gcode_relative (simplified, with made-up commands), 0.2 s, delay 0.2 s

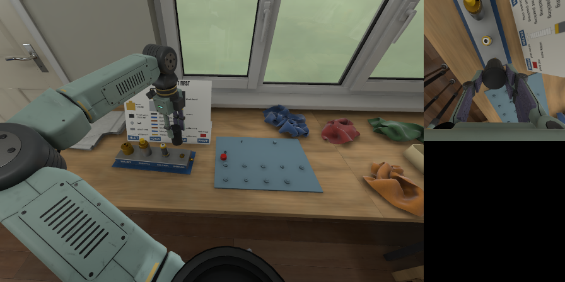R 671 257 923, 0 -1 -100, 97 -24 0, 44. Base. Camera 236 18 1320, 70 16 -69, 22 -98 0

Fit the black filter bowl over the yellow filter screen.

G91 G1 X-1.2 Y15.0 Z-11.4 A0.1 B0.1 C1.7 S33.2
